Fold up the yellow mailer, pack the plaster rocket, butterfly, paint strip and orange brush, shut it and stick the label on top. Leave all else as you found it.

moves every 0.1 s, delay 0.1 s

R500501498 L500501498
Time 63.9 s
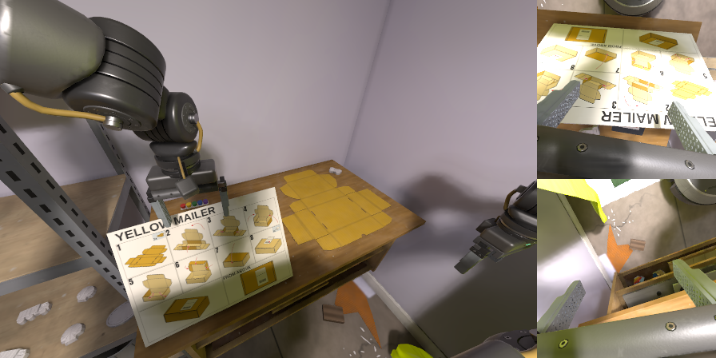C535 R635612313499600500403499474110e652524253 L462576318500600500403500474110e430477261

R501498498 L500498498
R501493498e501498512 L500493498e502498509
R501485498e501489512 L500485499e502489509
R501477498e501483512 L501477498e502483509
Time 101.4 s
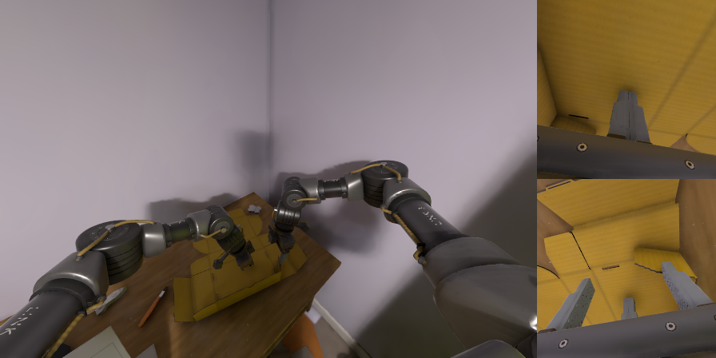C535 R508660353484599501540508409085e576568339 L485671347527596512459500591006e421583301

R502505497 L521467466496500499538e502483504
L521477463e502491502
L518499466498501499500e505506500
L514520472
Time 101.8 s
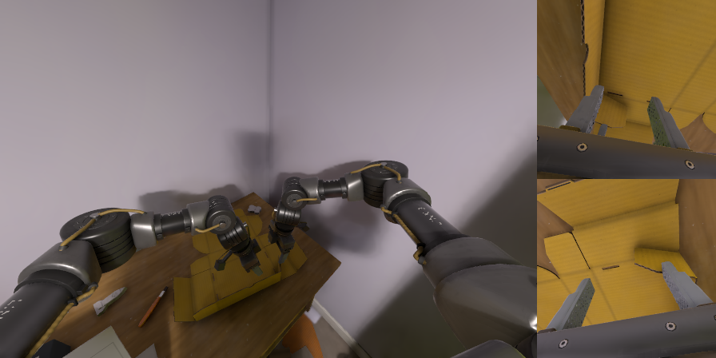C535 R508660354484599502540508409085e576569340 L492658336529595509459504591058e419576303

L508538483499500500500
L502545494
L499537499
L499524500
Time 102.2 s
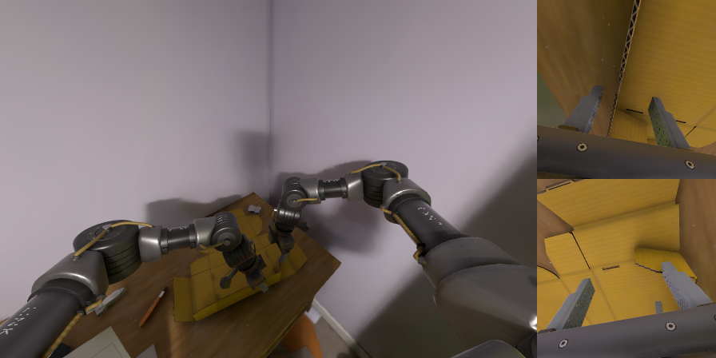C535 R508660353484599502540508409085e576569339 L495669329529595508459505591058e421585301

L500516499
R502504498 L501514499
R502495501501498500500 L501511498
R501486507501494500500
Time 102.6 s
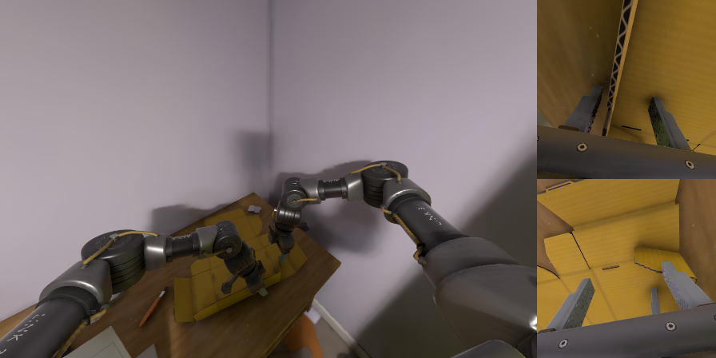C535 R508660354484599502540508409085e576569340 L495676330529595509459504591058e422590300

R497486519503481499500
R494494528504466498500e471485505
R491500534504457497500e460486504
R491502535504456497500e456490502
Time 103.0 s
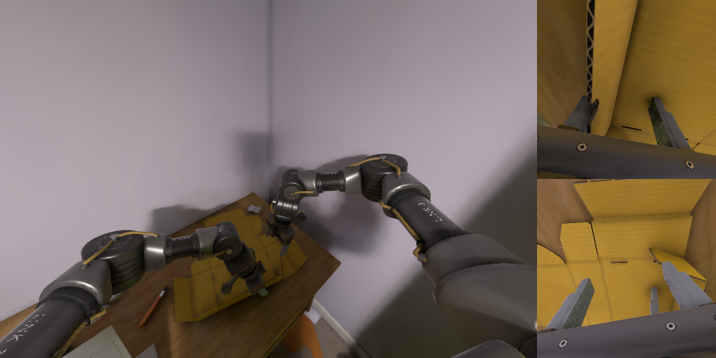C535 R507656360485599501562510422085e572563341 L495676330528595510459502591059e421590300

R492505529504456498500e457495501
R495507523504456498500
R498509518504456498500
R499510514504457499500
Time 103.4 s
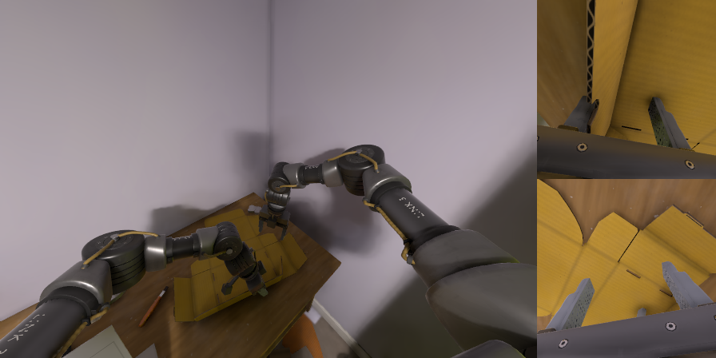C535 R504657372489599498596510474085e559559341 L495676330528595510459502591059e422590300

R500513510503457499500
R500517508503461499500e470516496
R500530505502475499500e472533495
R502543501500490499500e475545491
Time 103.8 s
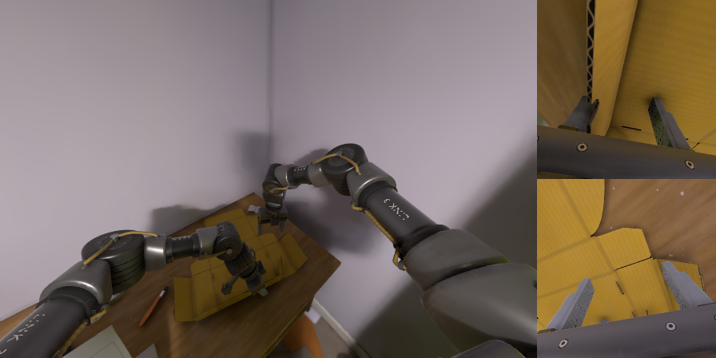C535 R503661377493600497594508532085e550560340 L495676330528595510459502591059e422590300

R503534499
R502514500500500500500
hold
R502502498
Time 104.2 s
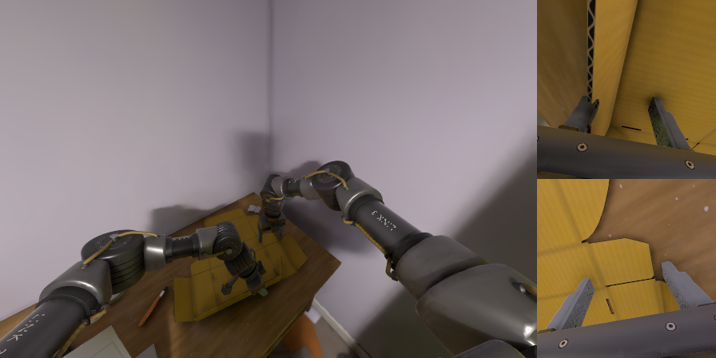C535 R503672378494600496591507541085e546570339 L495676330528595510459502591058e422590300

hold
hold
hold
R503503499
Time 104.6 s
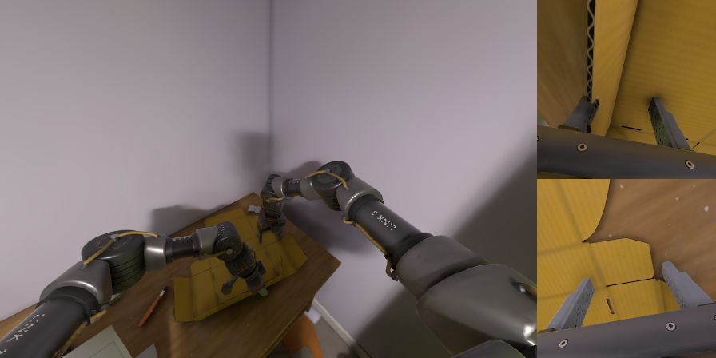C535 R503672378493600497591507541085e546570339 L495676330528595510459502591059e422590300

hold
hold
hold
R501507499
R500511500
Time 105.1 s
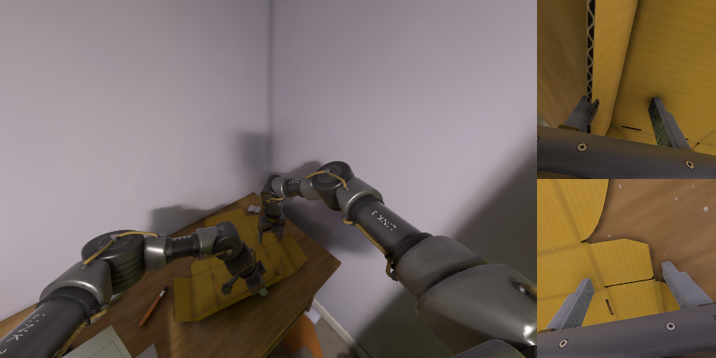C535 R503672378493600497591507541085e546570339 L495676330528595510459502591059e422590300

R499514500500499500500
R499513500
R497509497
R495505495e481515493
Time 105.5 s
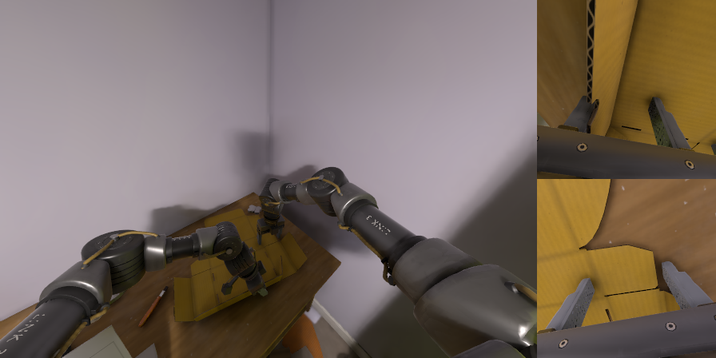C535 R502677379494600497591507541085e543573338 L495676330528595510459502591059e422590300

R493504494e481515493
R493504493
R495502494
R497500495
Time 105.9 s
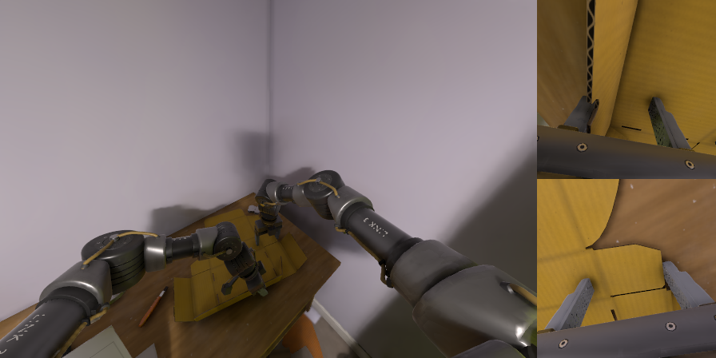C535 R500677378495600498591505541087e540575337 L495676330528595510459502591059e422590300

R497498495
R497496495
R496495495
R496494495
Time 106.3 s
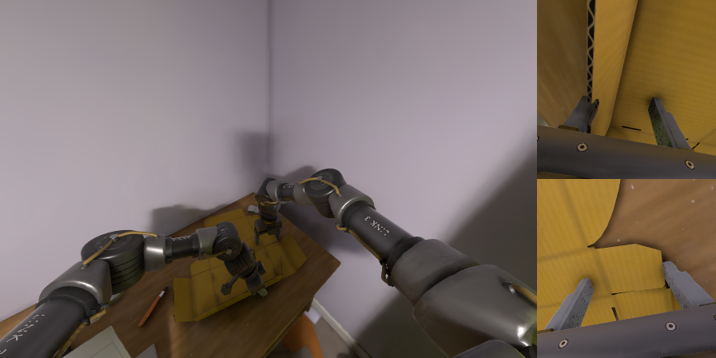C535 R499675378495600498591506541087e541574337 L495676330528595510459502591058e421590300

R495493494
R495492494
R494492494
R493491493
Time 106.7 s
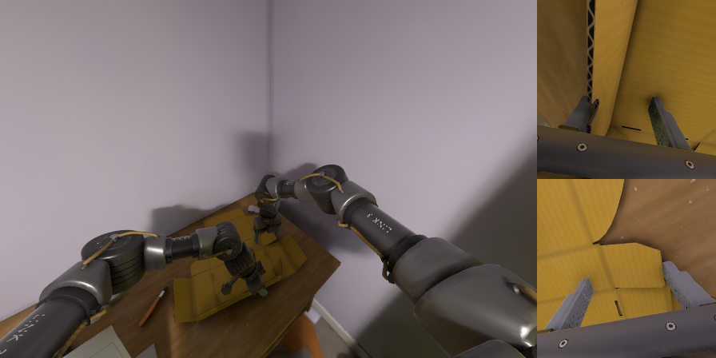C535 R499672377495600498591505542087e542572338 L495676330528596510458502591058e421590300

R491490493498500503500
R490489492497499505500
R487488491496499507500
R485488490495500508500
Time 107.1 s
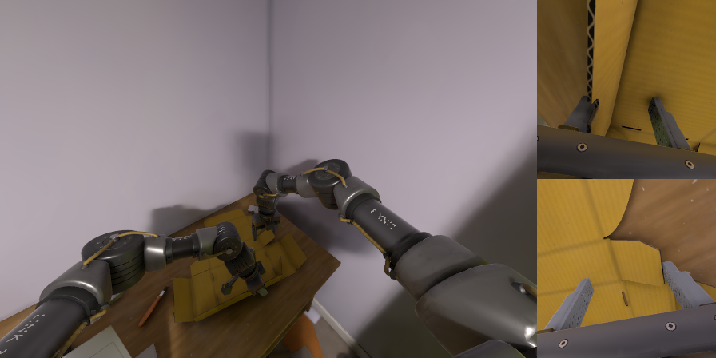C535 R496666376492600497590508542087e543568339 L495676330528596510458502591058e421590300

R482488489495500509500
R481488491495503509500
R477494494494516505500
R473503497493531499500
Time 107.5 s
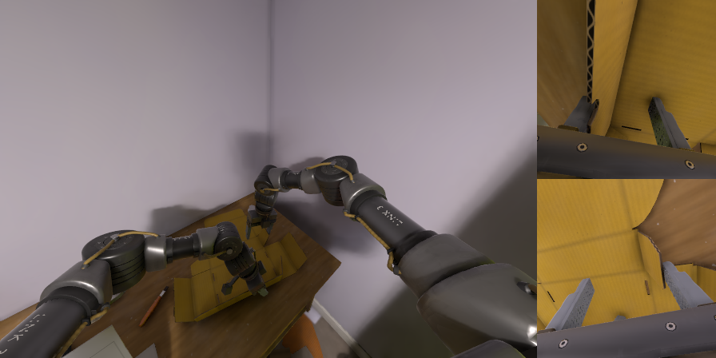C535 R489660373481598491590521538085e546566339 L495676330528595510458502591058e422590300

R472510498492541495500
R475514499491545493500e434524473
R484519500492544493500e434525469
R489520502494543494500e440529466
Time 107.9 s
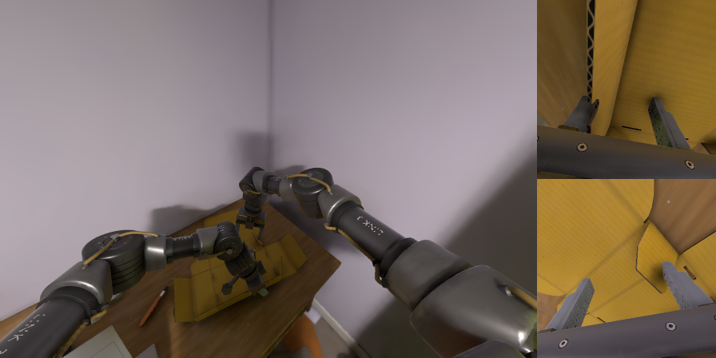C535 R478664374483598490597515481085e531572335 L495676330528595510458502591058e422590300

R508511507495540495500e473517483
R531498513495539496500e509501505
R551492517495537495500
R555495512493534495500
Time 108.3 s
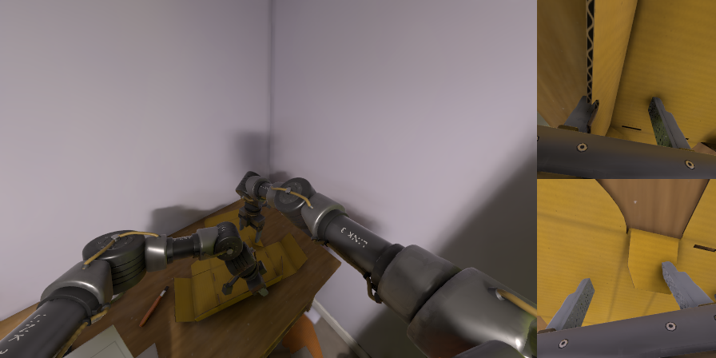C535 R482667379485599492572505431085e522576330 L496676330528595510459502591059e423590300

R551500504493527494500e496519494
R547505496493521493500e497521493
R530504495497515494500e514500506
R502507479498505496500e521486512
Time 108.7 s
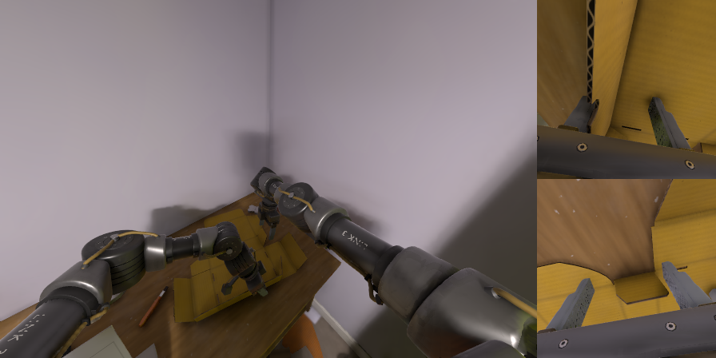C535 R500667383490599486543492410085e524580330 L495676330528595510458502591059e422590300

R492507471498500499500
R497507470
R507499482500500500500
R508496484500500500504
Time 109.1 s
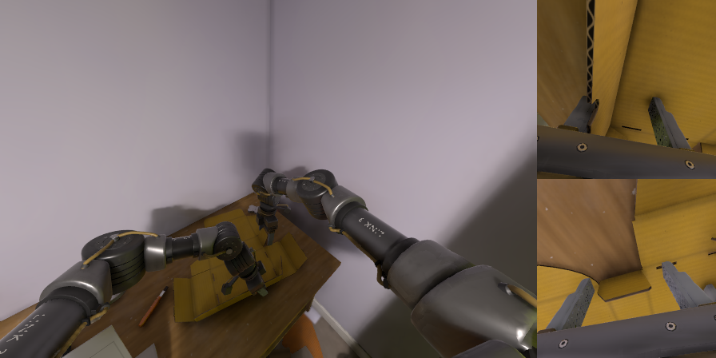C535 R498668376492599486541491409085e535574336 L495676330528595510459502591059e422590300

R509493483
R509490480498499500512e514498502
R511489477e517499502
R512490475499499500504
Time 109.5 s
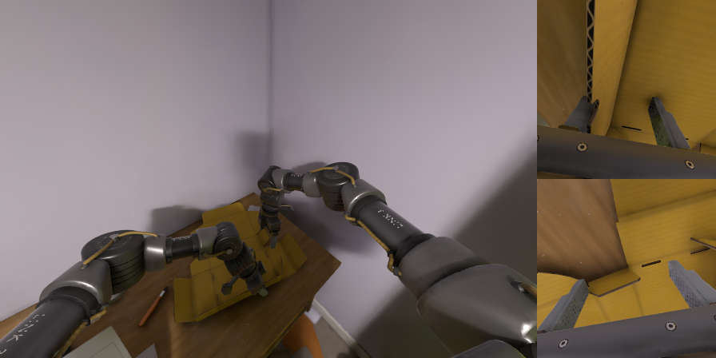C535 R500663371491599488541492409100e548570339 L495676330528595510459502591058e422590300

R514492472
R515494471
R515499470
R514503470
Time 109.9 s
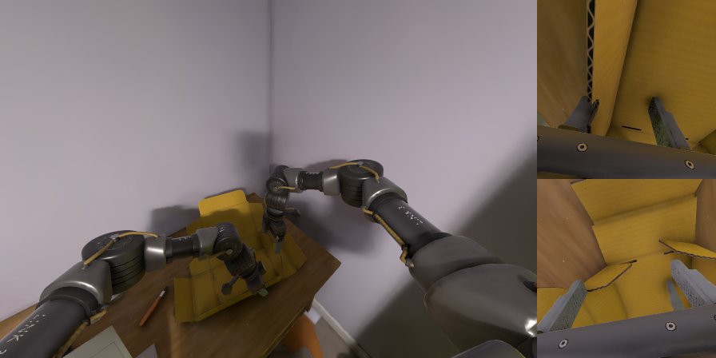C535 R504659362490599489541494409105e562568341 L495676330528595510459502591058e422590300

R513507474500499500500
R510509480503499501485
R507510488504500502500
R503511495502500501472
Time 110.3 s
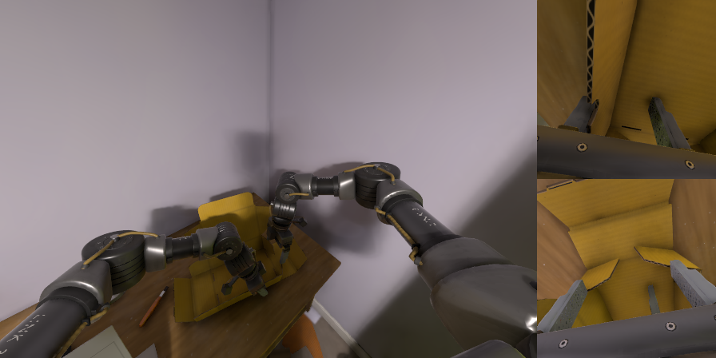C535 R508659354488599494542499409101e572570340 L495676330528595510459502591058e422590300

R501511498
R498512499499499499494
R498513499
R499514498499499499494
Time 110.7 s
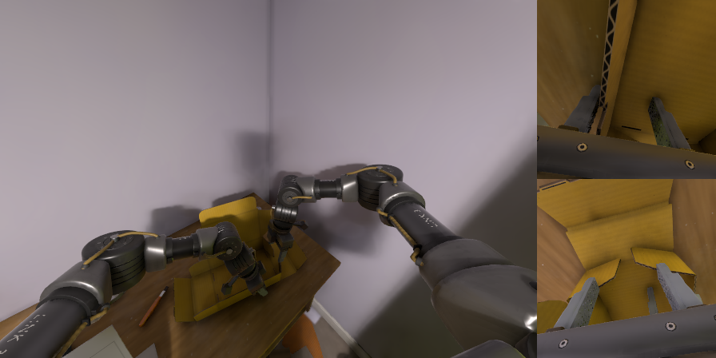C535 R508661354487599496541502409072e574571340 L495676330528595510459502591058e422590301

hold
R501512497
R502512496
hold
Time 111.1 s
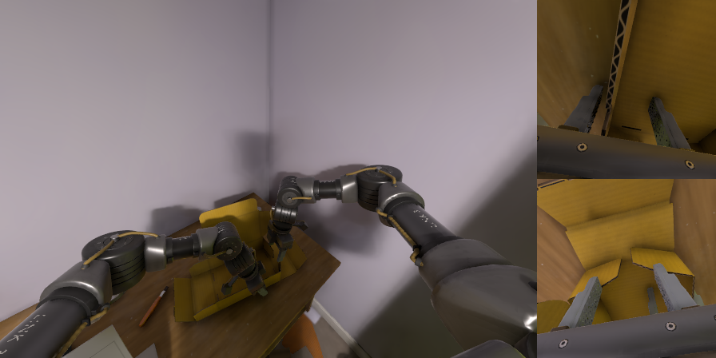C535 R508661353487599496541502409065e573572340 L495676330528595510459502591058e422590301

hold
R501513495497499499497 L496498498497500499500
L489488496497499499500
R501513495 L473485489499499499500e468490496
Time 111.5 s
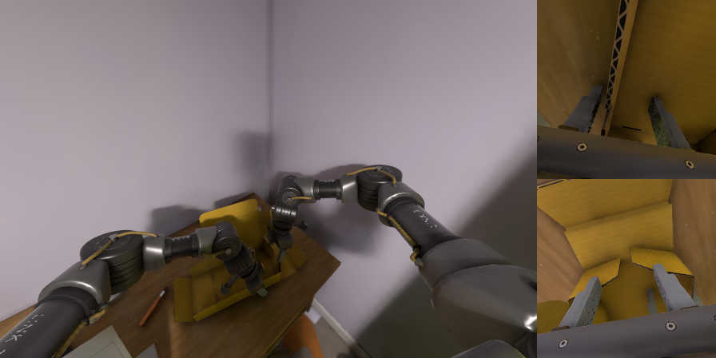C535 R508661353487599494542500409063e573572340 L494675329528595509459503591058e421590300

R500511495499500498500 L459491480502500499500e452493489
L449497473503500498500e443498481
L449500473503500498500
L449500474502500499500
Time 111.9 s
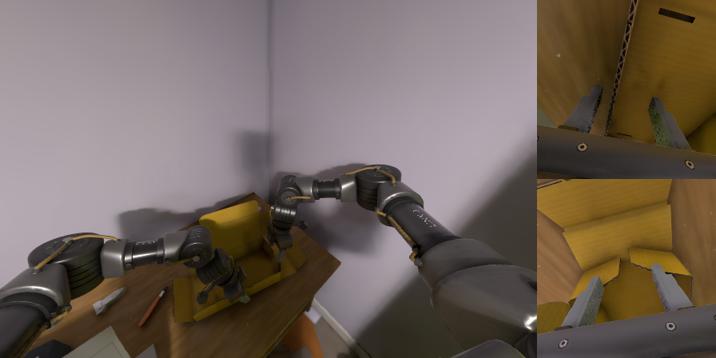C535 R508661352488599494542500409061e573571340 L477671321530595512458501591058e404587296

L451501474502500499500
L450501475
L450502477e455494467
L456501490
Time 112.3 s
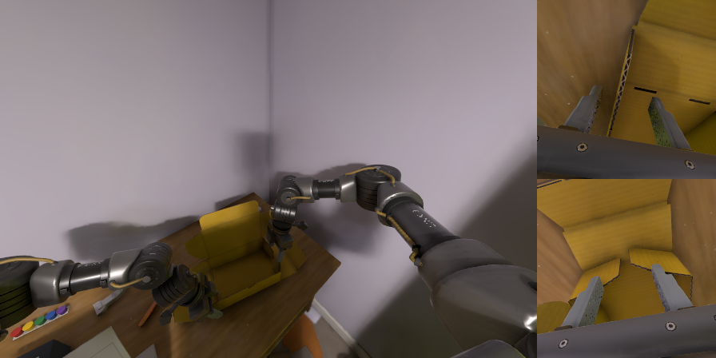C535 R508661352488599494542500409061e572571340 L457671311531594515458499591058e382587283

L466501506
L480501522
L494502531
L509502534
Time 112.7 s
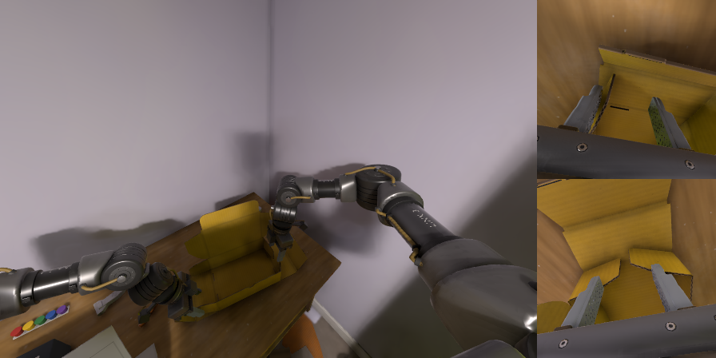C535 R508661353488599494541500409061e573571340 L445671314532594515458500591059e372584275

L520501532
L530501521
L530501511500500500504
L503500500e505497505
